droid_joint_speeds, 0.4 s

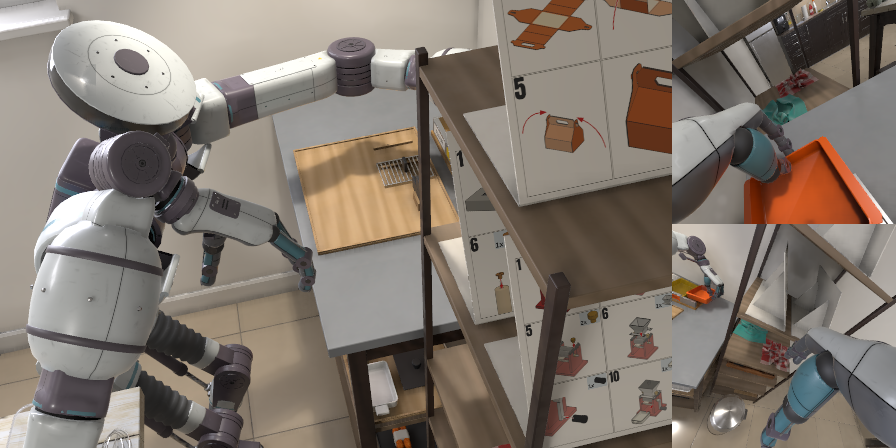R joints 130 82 -37 137 -73 110 -124, 383 -342 1305, 0 0 -100, 100 0 0, 119, tips 21 -14 152, 30 130 154, 6 130 155. L joints 115 38 -84 65 120 -68 -53, 880 171 950, -8 -9 -99, -26 96 -6, 0, tips 20 -50 153, 35 -66 154, 2 -67 153. Torso joints 398. Base. Camera 613 -1042 2038, -11 73 -67, 99 5 -10

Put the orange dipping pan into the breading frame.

[-0.01, 0.01, -0.01, 0.00, -0.01, -0.01, -0.01, 0.00, 0.000, 0.000, 0.000, 0.000, 0.000, 0.000, 0.000, 0.000, 0.000, -0.04, 0.09, -0.07, 0.20, -0.10, 0.25, -0.02, 1.00, 0.000, 0.000, 0.000, 0.000, 0.000, 0.000, 0.001, -0.003, 0.004, 0.003, 0.000, 0.000, 0.000]
